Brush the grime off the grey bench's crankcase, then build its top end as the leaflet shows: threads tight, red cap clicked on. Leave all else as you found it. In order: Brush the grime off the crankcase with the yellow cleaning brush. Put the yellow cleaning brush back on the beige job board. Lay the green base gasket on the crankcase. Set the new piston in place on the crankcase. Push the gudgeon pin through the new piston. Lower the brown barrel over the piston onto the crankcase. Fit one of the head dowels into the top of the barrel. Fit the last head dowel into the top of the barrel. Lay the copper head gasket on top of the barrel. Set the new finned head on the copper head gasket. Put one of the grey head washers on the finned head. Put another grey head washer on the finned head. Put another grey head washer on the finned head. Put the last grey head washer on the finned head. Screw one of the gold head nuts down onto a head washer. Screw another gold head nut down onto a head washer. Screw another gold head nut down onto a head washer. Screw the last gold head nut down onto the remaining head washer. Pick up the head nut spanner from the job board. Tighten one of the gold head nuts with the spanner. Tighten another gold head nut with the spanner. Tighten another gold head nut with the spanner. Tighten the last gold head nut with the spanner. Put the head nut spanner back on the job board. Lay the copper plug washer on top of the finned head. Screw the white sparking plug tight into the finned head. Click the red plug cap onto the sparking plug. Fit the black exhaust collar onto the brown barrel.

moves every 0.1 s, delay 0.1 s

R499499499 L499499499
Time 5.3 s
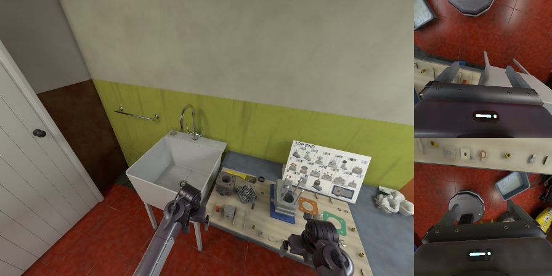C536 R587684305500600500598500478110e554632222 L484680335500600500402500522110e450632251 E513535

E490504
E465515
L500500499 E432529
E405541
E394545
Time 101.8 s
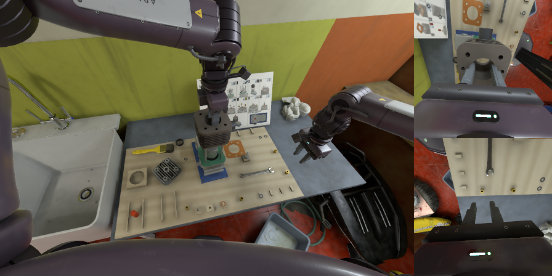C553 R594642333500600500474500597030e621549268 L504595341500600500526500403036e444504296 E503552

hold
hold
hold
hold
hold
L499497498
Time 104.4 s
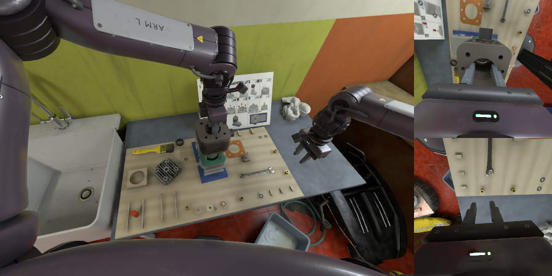C553 R594642333500600500474500597030e621549268 L505607340500600500526500403036e444510300 E503552

L499500498
L499501498
L499501498
L499502498
L499502498
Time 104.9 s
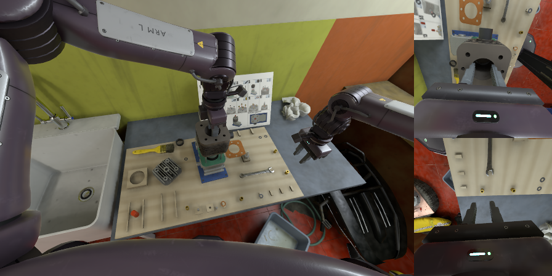C553 R594641333500600500474500597030e621549268 L505609341500600500526500403036e444511301 E503552

L499503498
L498503498
L498502498
L499502498
L499502498
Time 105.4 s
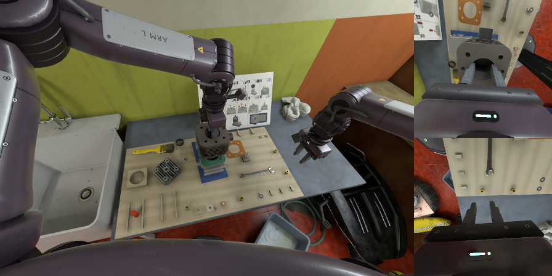C553 R594642333500600500474500597030e621549268 L504613341500600500526500403036e445512301 E503552

L499503498
L499505498
L499508498
L499510498
L499513498
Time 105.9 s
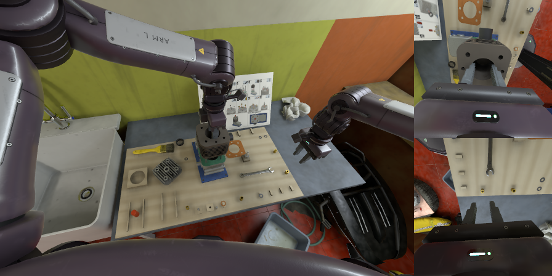C553 R595642333500600500474500597030e621549269 L505613342500600500526500403036e446513303 E503552

L499515498
L498517498
L498520498
L498522498
R499500501 L499500501500500500500
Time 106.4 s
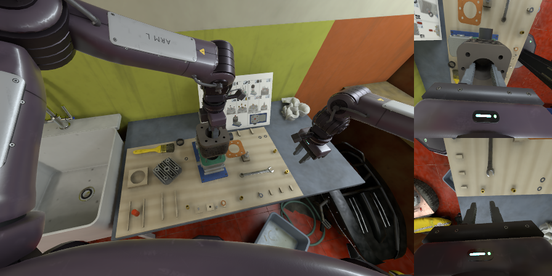C552 R595642334500600500474500597030e621550270 L505613343500600500526500403036e446514304 E503552

hold
hold
hold
hold
hold
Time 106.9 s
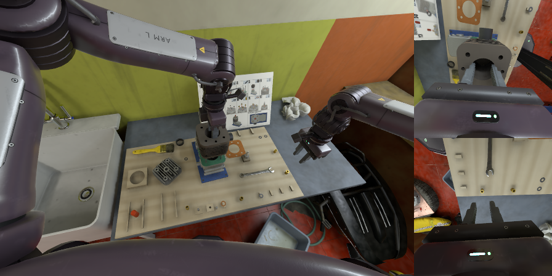C553 R594642333500600500474500597030e621549268 L505613341500600498526498403036e446514302 E503552

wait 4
L499502500
L499503500
L499505500
L499507500
L499509500
